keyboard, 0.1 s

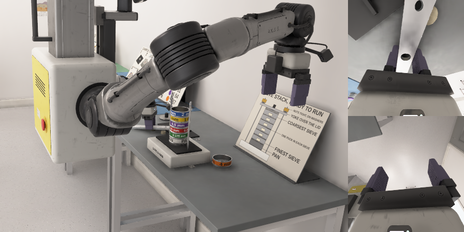R 270 238 972, 0 100 0, 45 0 -90, 94. L -81 696 2038, 10 99 -2, -23 0 -97, 34. Base. Camera 721, 2 30 95, 100 -5 0

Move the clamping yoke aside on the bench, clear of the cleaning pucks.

L> r4 j1 x10
